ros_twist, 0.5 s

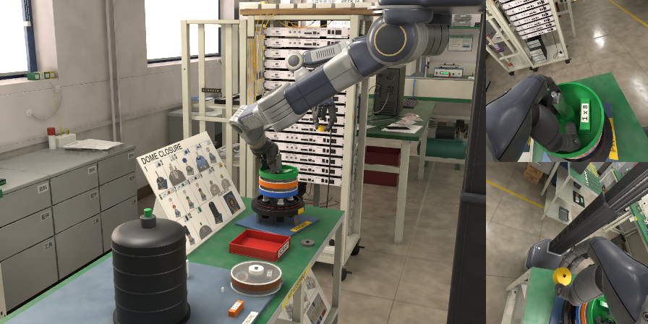R 410 -365 287, 0 0 -100, -95 32 0, 24, tips 15 25 124, 24 64 125, 6 64 126, -10 43 56, -22 42 51. L 476 -143 166, -37 -8 -93, -23 97 0, 22, tips 17 -21 107, 16 -73 108, 6 -43 74, -10 -40 66, -22 -39 59. Base. Camera -111 1341 611, 42 -87 -25, -90 -44 0

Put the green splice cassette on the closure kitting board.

right_twist: {linear: {x: 0.000, y: 0.001, z: 0.000}, angular: {x: 0.00, y: 0.00, z: 0.00}}
right_gripper: {position: 0.009}
right_thumb: {thumb_x: 0.000, thumb_y: 0.000, thumb_z: 0.000}
right_index: {index_x: 0.000, index_y: 0.000, index_z: 0.000}
right_middle: {middle_x: 0.000, middle_y: 0.000, middle_z: 0.000}
right_ring: {ring_x: 0.000, ring_y: 0.000, ring_z: 0.000}
right_little: {little_x: 0.000, little_y: 0.000, little_z: 0.000}
left_twist: {linear: {x: -0.001, y: 0.001, z: 0.000}, angular: {x: 0.00, y: 0.00, z: 0.00}}
left_gripper: {position: 0.015}
left_thumb: {thumb_x: 0.002, thumb_y: -0.012, thumb_z: 0.000}
left_index: {index_x: 0.002, index_y: 0.010, index_z: 0.000}
left_middle: {middle_x: 0.000, middle_y: 0.000, middle_z: 0.000}
left_ring: {ring_x: 0.000, ring_y: 0.000, ring_z: 0.000}
left_little: {little_x: 0.000, little_y: 0.000, little_z: 0.000}
cmd_vel: {linear: {x: 0.000, y: 0.000}, angular: {z: 0.000}}
